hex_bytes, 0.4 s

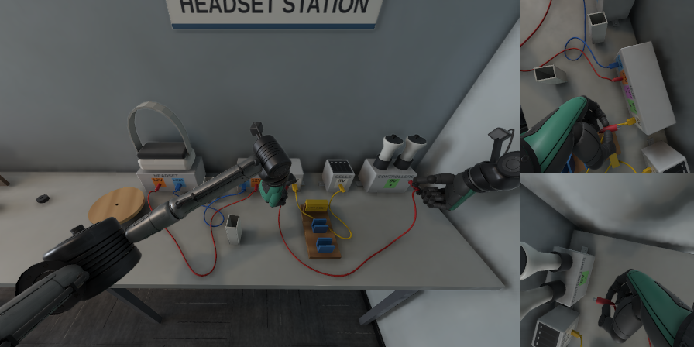R 440 405 399, -66 53 53, 63 77 1, 1, tips 18 34 106, 18 57 108, 7 44 65, -10 42 59, -22 41 53. L 81 401 399, 68 57 46, 65 -76 -2, 0, tips 17 -35 106, 18 -56 108, 7 -44 68, -10 -41 61, -21 -40 55. Base. Head 0 35. Camera 521, 0 66 75, 100 0 0

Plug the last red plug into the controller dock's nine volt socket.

86BA0D9B57D985784DFFF800800800800800800800800800800800800800800800861631A0A8628C4760FE8800800800800800800800800800800800800800800800800800800800800
